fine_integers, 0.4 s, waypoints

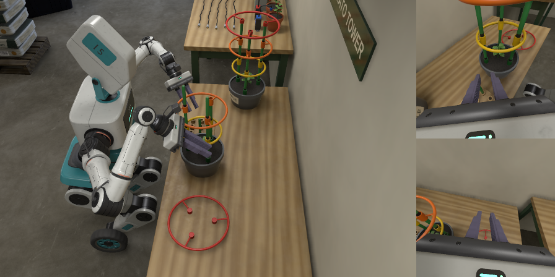R 490 -316 421, 77 0 -64, 0 -100 0, 25. L 413 130 222, 46 -56 -69, -77 -64 0, 30. Base. Camera 507 -1111 1333, -1 68 -73, 100 1 -1
48975,-31603,42083,-28460,28,-13283,2472,41273,13002,22208,23626,-11109,10165,2998,0,0,0

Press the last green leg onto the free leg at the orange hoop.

48938,-31550,42085,-28469,31,-13290,2472,44523,14529,16068,23754,-10946,10232,2998,30,1,-2
